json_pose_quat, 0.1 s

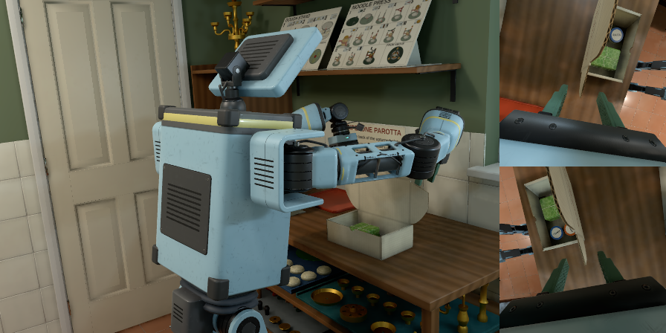R 611 -219 245, -1 30 -95, 100 -8 -3, 55. L 627 113 243, -5 -28 -96, -100 4 3, 55. Base. Camera -730 -1048 650, 59 78 -21, 78 -62 -7
{"right": {"position": [0.611, -0.219, 0.245], "rotation": [0.114, -0.727, -0.670, -0.099], "gripper": 0.055}, "left": {"position": [0.627, 0.113, 0.243], "rotation": [0.116, 0.687, -0.712, 0.087], "gripper": 0.055}, "base": [0.000, 0.000, 0.000]}

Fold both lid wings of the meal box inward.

{"right": {"position": [0.610, -0.218, 0.245], "rotation": [0.113, -0.728, -0.669, -0.099]}, "left": {"rotation": [0.113, 0.688, -0.712, 0.088]}}
